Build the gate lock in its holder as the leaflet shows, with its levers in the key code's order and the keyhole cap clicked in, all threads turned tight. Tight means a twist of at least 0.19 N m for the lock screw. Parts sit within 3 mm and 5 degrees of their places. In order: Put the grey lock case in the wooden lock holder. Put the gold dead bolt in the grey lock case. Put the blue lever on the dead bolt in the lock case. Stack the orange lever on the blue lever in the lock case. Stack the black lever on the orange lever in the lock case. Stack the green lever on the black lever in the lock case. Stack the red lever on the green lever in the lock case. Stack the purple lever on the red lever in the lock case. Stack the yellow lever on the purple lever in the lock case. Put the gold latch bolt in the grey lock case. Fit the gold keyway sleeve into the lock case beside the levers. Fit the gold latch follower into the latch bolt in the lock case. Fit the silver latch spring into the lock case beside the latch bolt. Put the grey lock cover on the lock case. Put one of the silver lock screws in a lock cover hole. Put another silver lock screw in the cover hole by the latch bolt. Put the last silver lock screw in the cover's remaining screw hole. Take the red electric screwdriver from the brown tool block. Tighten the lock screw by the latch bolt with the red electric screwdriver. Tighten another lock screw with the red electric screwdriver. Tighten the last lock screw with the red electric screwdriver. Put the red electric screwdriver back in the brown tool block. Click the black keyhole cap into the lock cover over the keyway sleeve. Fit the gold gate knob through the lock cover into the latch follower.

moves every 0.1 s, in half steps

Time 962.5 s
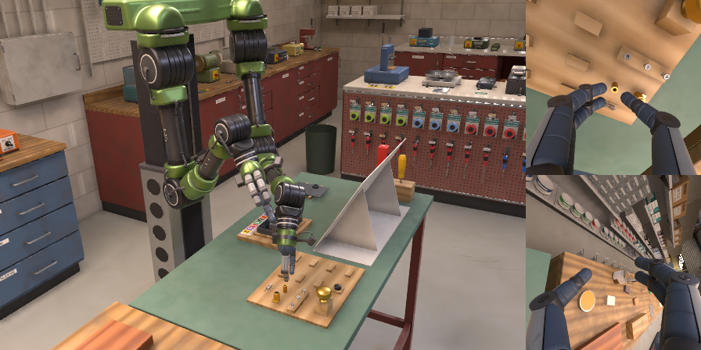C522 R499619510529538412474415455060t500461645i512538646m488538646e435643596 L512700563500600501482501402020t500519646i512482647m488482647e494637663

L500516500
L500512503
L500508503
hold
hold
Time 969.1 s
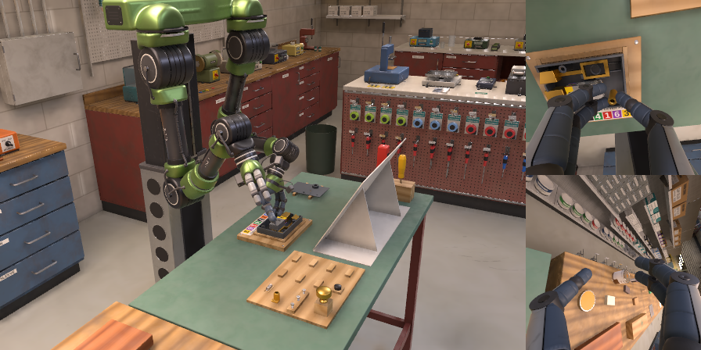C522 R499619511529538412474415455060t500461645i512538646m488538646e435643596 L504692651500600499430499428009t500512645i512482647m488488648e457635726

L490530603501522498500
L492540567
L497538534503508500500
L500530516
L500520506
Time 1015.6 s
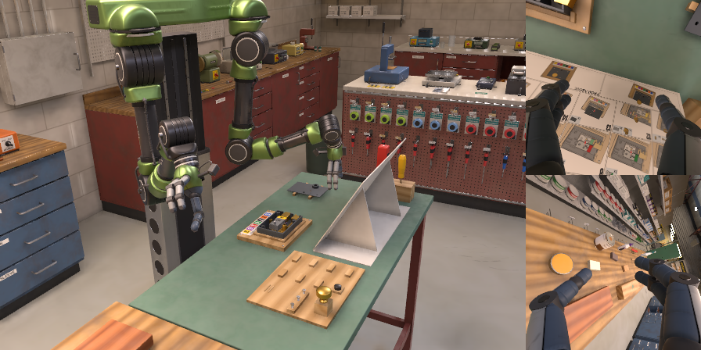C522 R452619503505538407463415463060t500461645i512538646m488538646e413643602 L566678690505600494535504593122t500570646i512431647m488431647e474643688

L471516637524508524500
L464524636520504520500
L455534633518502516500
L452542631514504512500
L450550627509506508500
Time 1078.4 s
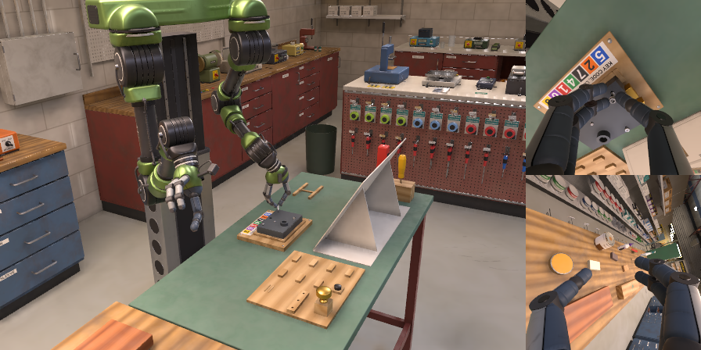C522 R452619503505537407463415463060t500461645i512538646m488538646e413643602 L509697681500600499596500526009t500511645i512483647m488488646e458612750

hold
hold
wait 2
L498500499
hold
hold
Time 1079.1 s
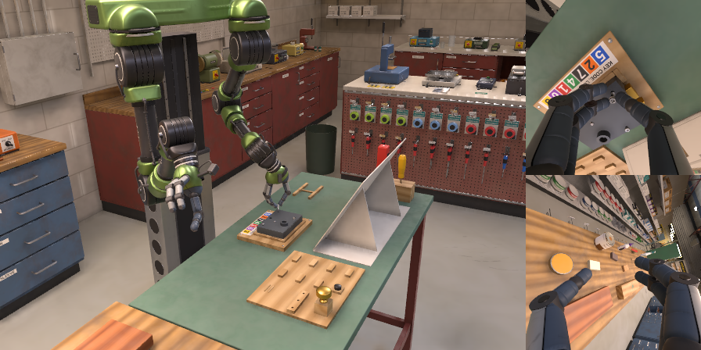C522 R452619503505538407463415463060t500461645i512538646m488538646e413643602 L509697681500600500596500526009t500511645i512483647m488488646e458612750

hold
hold
L500504497
L498506496
hold
L500502497
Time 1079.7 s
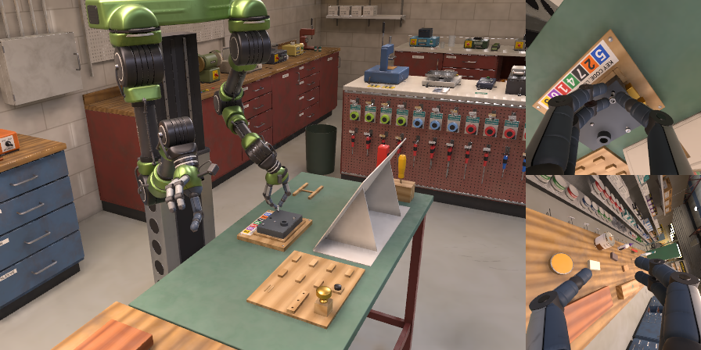C522 R452619503505538407463415463060t500461645i512538646m488538646e413643602 L509698680500600500596500526009t500511645i512483647m488488646e460613750

hold
hold
hold
L499502502
L500506500
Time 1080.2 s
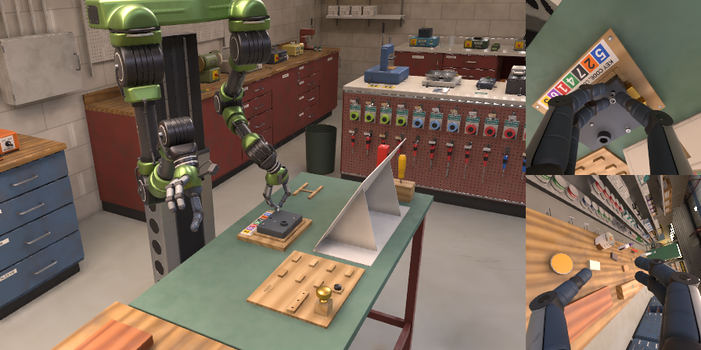C522 R452619503505538407463415463060t500461645i512538646m488538646e413643602 L509698680500600500596500526009t500511645i512483647m488488646e460613750

L502510501
L500514500
L500516500
L500516500
hold
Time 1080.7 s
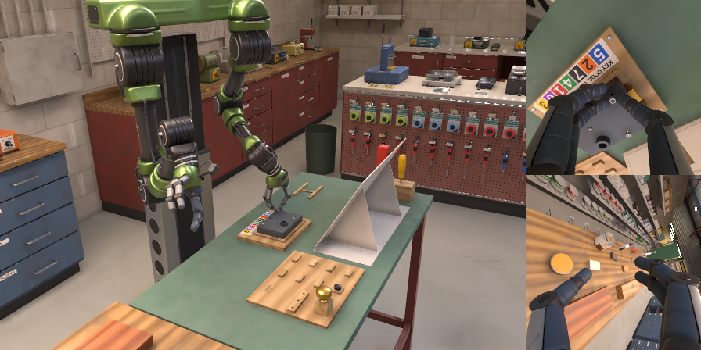C522 R452619503505538407463415463060t500461645i512538646m488538646e413643602 L509701680500600499596500526009t500511645i512483647m488488646e460614749

L499506502
hold
hold
hold
Lt500501500m500499500
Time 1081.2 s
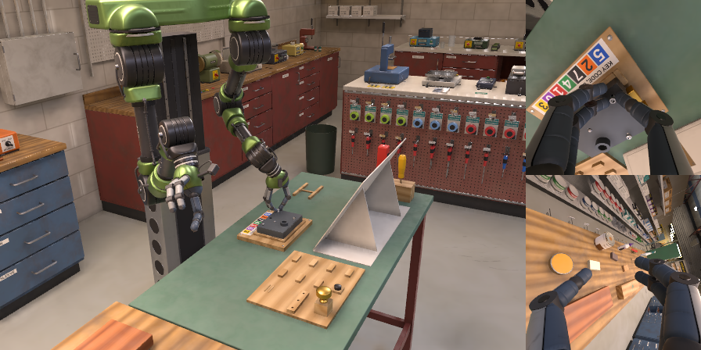C522 R452619503505538407463415463060t500461645i512538646m488538646e413643602 L509702680500600499596500526009t500511645i512483647m488488646e460614749

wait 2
Lt500501500m500499500
hold
Lt500501500m500499500
Lt500501500m500499500
Lt500501500m500498500
Lt500502500
Lm500498500
Lt500502500
hold
Lm500499500
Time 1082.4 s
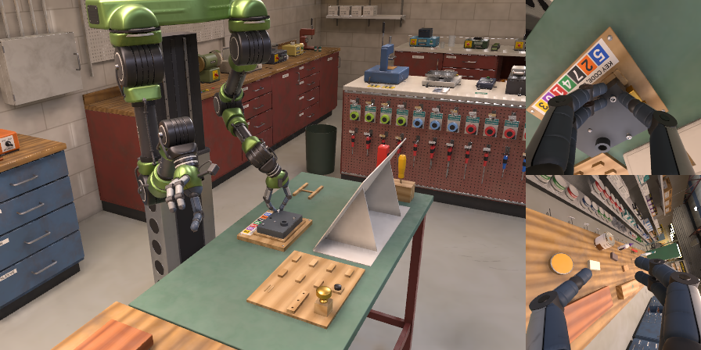C522 R452619503505538407463415463060t500461645i512538646m488538646e413643602 L509702680500600500596500526015t500516646i512483647m488484646e460614749

hold
L500490500
L500472500
L500458500
L500450500
L499458502
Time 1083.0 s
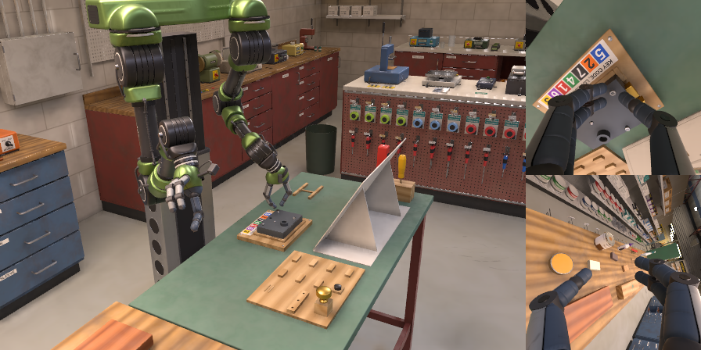C522 R452619503505537407463415464060t500461645i512538646m488538646e413643602 L509696680500600499596500526016t500516646i512483647m488484647e459613750

L499472502
hold
hold
hold
hold
Lt500509500i500493500m500492500
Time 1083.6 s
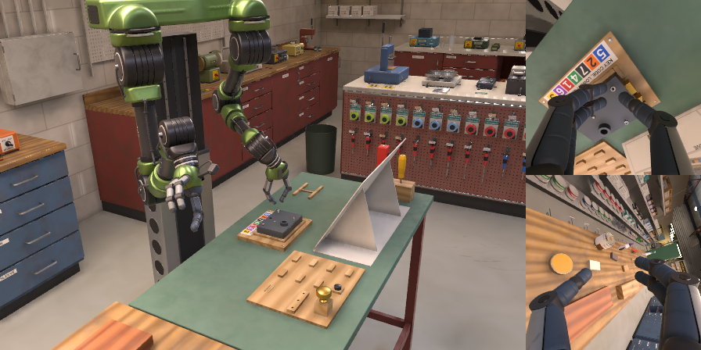C522 R452619503505538407463415463060t500461645i512538646m488538646e413643602 L509693680500600500596500526016t500516646i512483647m488484647e458612751

Lt500518500i500485500m500486500
Lt500524500i500477500m500481501
Lt500522501i500480501m500476501
Lt500526500i500473500m500476501
Lt500525499i500471499m500474499
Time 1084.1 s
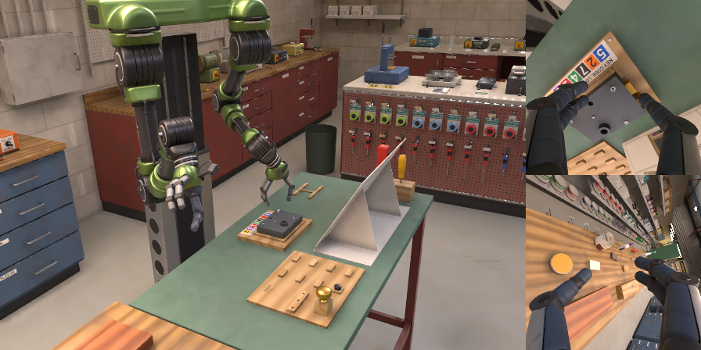C522 R452619503505538407463415463060t500461645i512538646m488538646e413643602 L509693680500600500596500526080t500550647i512452648m488453648e458612751

Lt500529499i500473500m500469499
hold
Li500493500
Lt500504499i500495499
L505498497500498500500t500491500i500507499m500509500
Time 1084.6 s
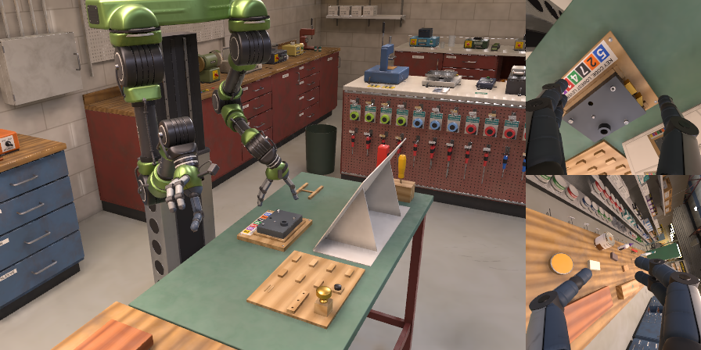C522 R452619503505538407463415463060t500461645i512538646m488538646e413643602 L509693680500600500596500526126t500574646i512429647m488426647e458612751

L519492490501494498500t500488500i500510499m500512500
L541484480503488497500t500489499i500511499m500510499
L565476469504480495500t500490499i500511499m500509499
L587468462507472495500t500489500i500512500m500510500
L602462456508468494500t500487500i500513500m500511500
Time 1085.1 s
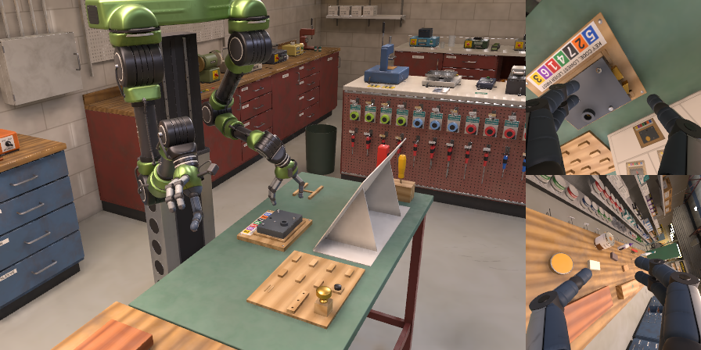C522 R452619503505538407463415463060t500461645i512538646m488538646e413643602 L520689675502600502593497538092t500556645i512448646m488444647e449620736

L612456457511466494500t500487500i500513500m500512500
L615452460508464494500t500488500i500512500m500511500
L613446466505464497500t500494500i500505500m500511500
L612440473501466498500t500495500i500505500m500505500
L606436479496468502500t500496500m500505500
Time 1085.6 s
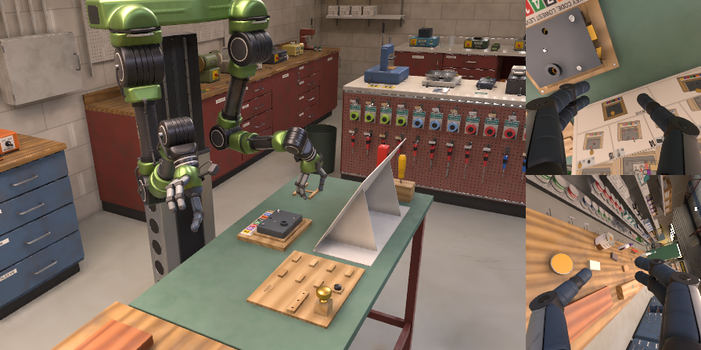C522 R452619503505538407463415463060t500461645i512538646m488538646e413643602 L543679667503600507581494559066t500542645i512460646m488458647e460636710

L600434484492472503500m500502500
L584440489489476504500t500490499i500508499m500508499
L565452493489482504500t500497500i500502500m500502500
L542468497t500501500i500499500
L523482499496494502500
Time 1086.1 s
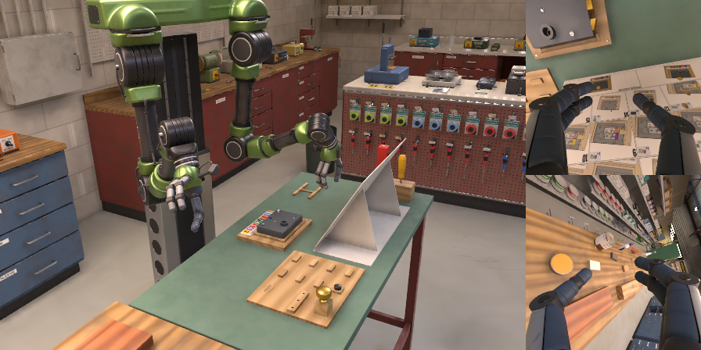C522 R453619503505538407463415463060t500461645i512538646m488538646e413643602 L558669665500600500571500570057t500538645i512463646m488462647e474643693

hold
hold
hold
hold
B500501501
B498507506
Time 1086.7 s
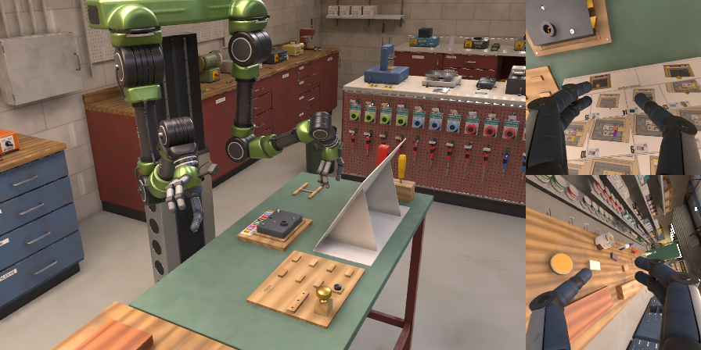C522 R453619503505538407463415463060t500461645i512538646m488538646e413643602 L559668665500600500571500571060t500539645i512462646m488462647e476643692

B495519515
B491533526
B487544535
B484551542
B482556545
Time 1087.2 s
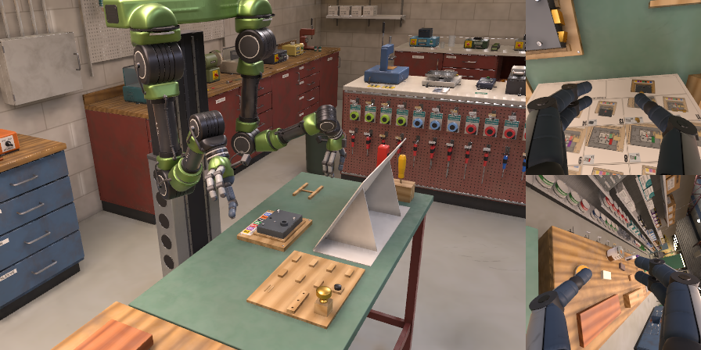C522 R478619523515538409467415460060t500461645i512538646m488538646e428643617 L567668695500600500563500578060t500539645i512462646m488462647e481643714

B482556546
B484553543
B486545538
B489536530
B493524520
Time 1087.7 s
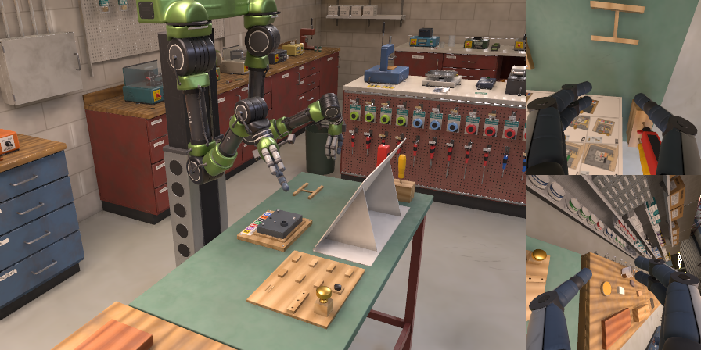C522 R511619557528537412473414456060t500461645i512538646m488538646e447643641 L572668740500600499551501586060t500539645i512462646m488462647e485643745

B497511509
hold
hold
hold
hold
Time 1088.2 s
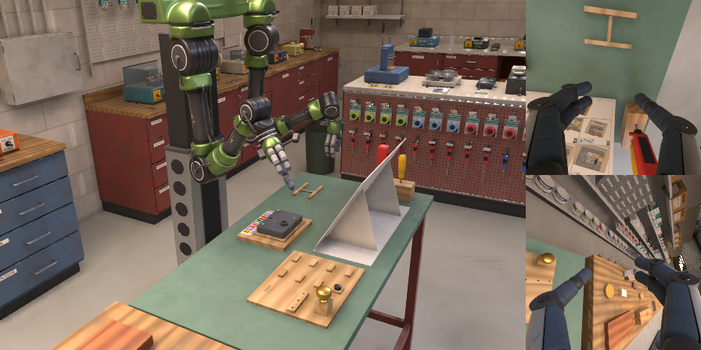C522 R513620558529538412474415455060t500461645i512538646m488538646e448643644 L572668743500600500549500587060t500539645i512462646m488462647e485643749

hold
hold
hold
hold
hold
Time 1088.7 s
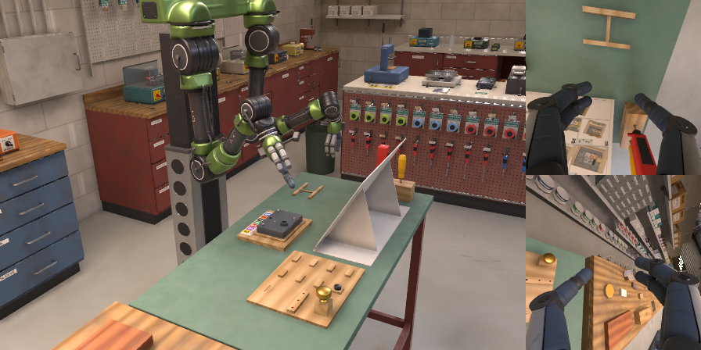C522 R513619560530537412474415455060t500461645i512538646m488538646e448643644 L572668744500600500549500587060t500539645i512462646m488462647e485643749

hold
hold
hold
L517496502
L538490502
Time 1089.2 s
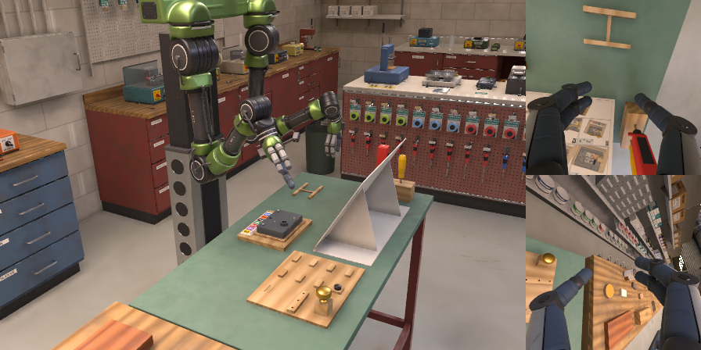C522 R513619560530538412474415455060t500461645i512538646m488538646e448643644 L572668744500600500549500587060t500539645i512462646m488462647e486643748

L571482498
L599474496
L620470496
L632466498
L635466498
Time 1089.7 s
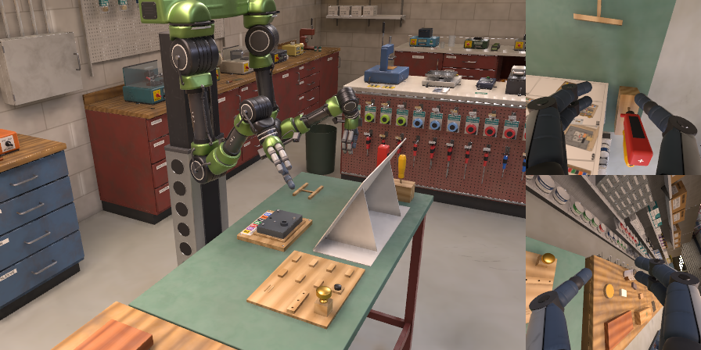C522 R513619560530538412474415455060t500461645i512538646m488538646e448643644 L592664743499600500549501587060t500539645i512462646m488462647e507643744

L635464498
L630464497
L625466498
L600472498500502497500
L575478497
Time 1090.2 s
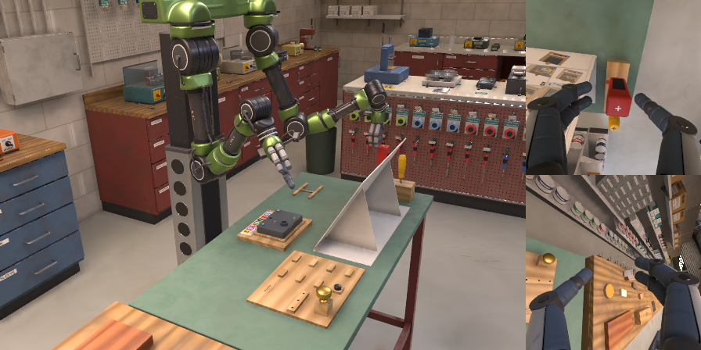C522 R513619560530538412474415455060t500461645i512538646m488538646e448643644 L617658743499600500549501587060t500539645i512462646m488462647e532637740

L541486499
L518492500
hold
hold
hold
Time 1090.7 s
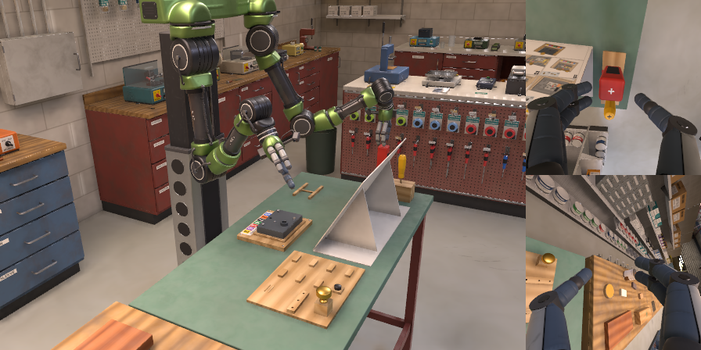C522 R513619560530538412474415455060t500461645i512538646m488538646e448643644 L624656743500600500550500587060t500539645i512462646m488462647e537635739

hold
L500514497
L498530496
L498550496500502500500
L497562497
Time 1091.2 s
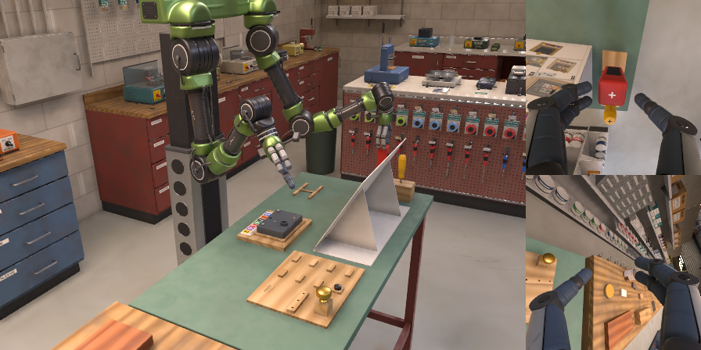C522 R513619560530538412474415455060t500461645i512538646m488538646e448643644 L625661742500600500550500586060t500539645i512462646m488462647e536635739

L497572497
L496578499
L497574500
L497562500
L497540500
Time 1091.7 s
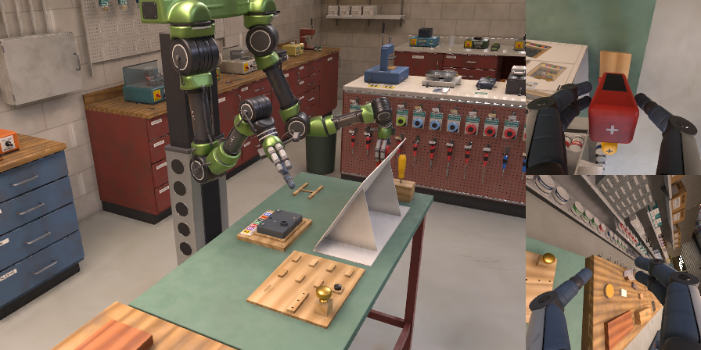C522 R513619560530538412474415455060t500461645i512538646m488538646e448643644 L624676742500600500551500586060t500539645i512462646m488462647e532637740

hold
hold
hold
hold
Lt500495500i500505500m500505499
Lm500505499
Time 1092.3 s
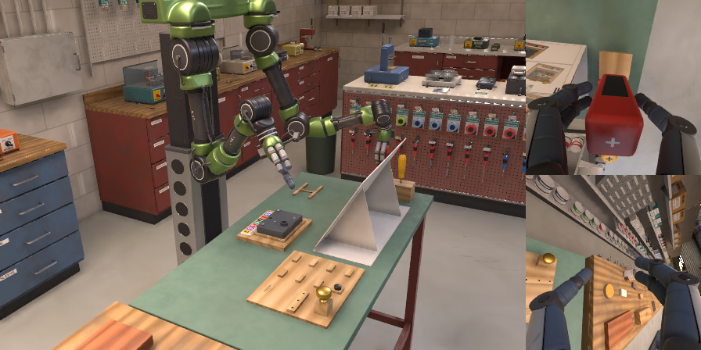C522 R513619560530538412474415455060t500461645i512538646m488538646e448643644 L624677742500600500551500586056t500537645i512464646m488464646e531637740

Lt500495500m500505500
Lt500495500i500505500m500504500
Lt500495500i500505500m500504500
Lt500495500m500505500
Lt500495500i500504500
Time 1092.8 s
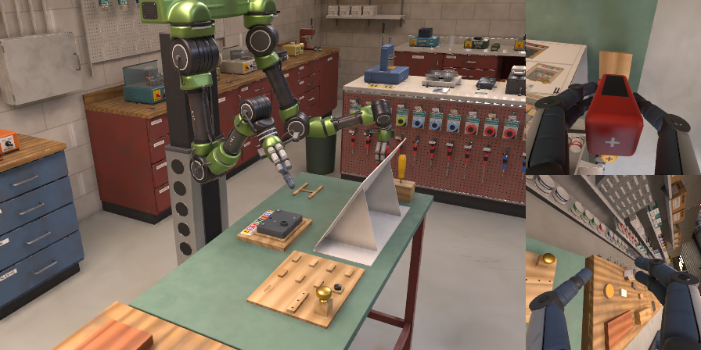C522 R513619560530538412474415455060t500461645i512538646m488538646e448643644 L624677742500600500551500586042t500530645i512470646m488471646e531637740

Lt500495500i500504500m500504500
Lt500501500i500504500m500504500
Lt500499500i500500501m500500501
Lt500488496i500508498m500508498
Lt500475491i500516495m500515495
Lt500470487i500523492m500523492
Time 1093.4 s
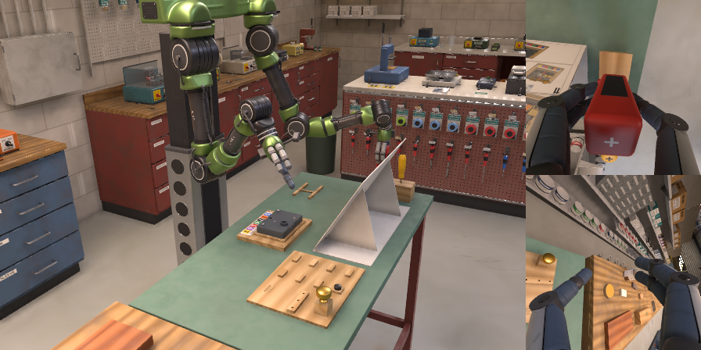C522 R513619560530538412474415455060t500461645i512538646m488538646e448643644 L624677742500600500551500586037t500527645i512473646m488473646e531637740

Lt500472488
Li500523492m500523492
Lt500473489
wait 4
L499494502
hold
hold
hold
R488504495498492506500 L497478500
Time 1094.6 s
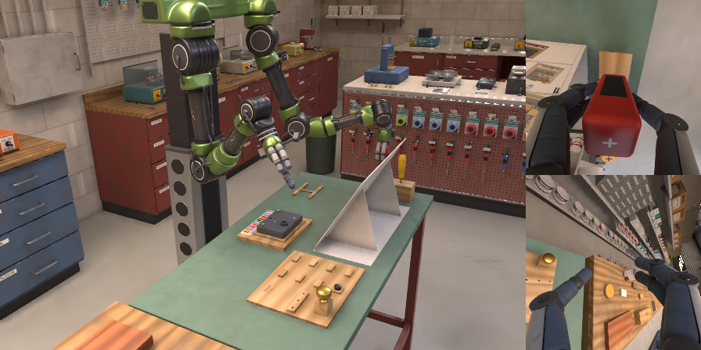C522 R513619560530538412474415455060t500461645i512538646m488538646e448643644 L624677742500600499551501586036t500526644i512473646m488473646e531637740

R478510489494482513500 L497460500
R468516485490472520500 L497440500
R462520483486468525500 L497426500
R461518481485466527500 L497420500
R461516481483466528500 L496418499
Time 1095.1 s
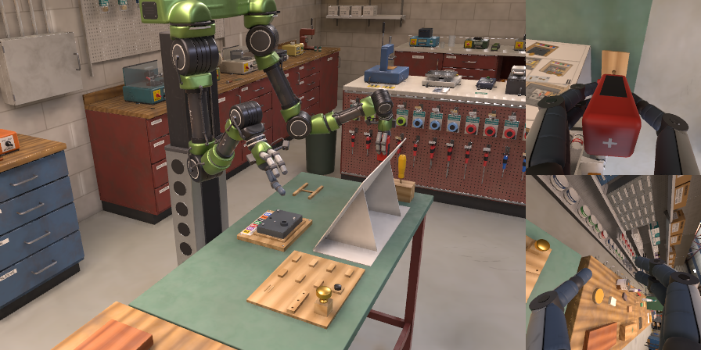C522 R508622556541536416496409459060t500461645i512538646m488538646e445644647 L624665742500600499551500586036t500526644i512473646m488473646e534636740

R462514485483468528500 L487422494503504500500
R464510487483468528500 L473430485503510500500
R465506488482468530500 L445448465506520500500
R467502489482468530500 L417466449508532499500
R470500489482468530500 L395478435508540499500
